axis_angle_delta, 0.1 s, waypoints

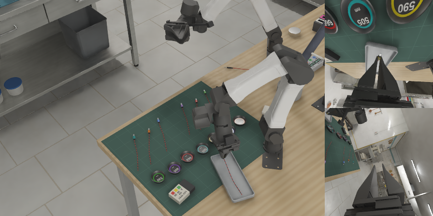R 438 -2 234, 15 98 12, 9 -13 99, 18. L 233 392 35, -18 35 -92, -88 -48 -1, 7. Camera 174 1336 1187, 19 -69 -69, -98 -20 -7

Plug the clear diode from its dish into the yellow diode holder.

right position: 0.0 0.0 0.0; rotation: -0.64 0.77 -0.07 0.6
left position: 0.0 0.0 -0.2; gripper: 0.4
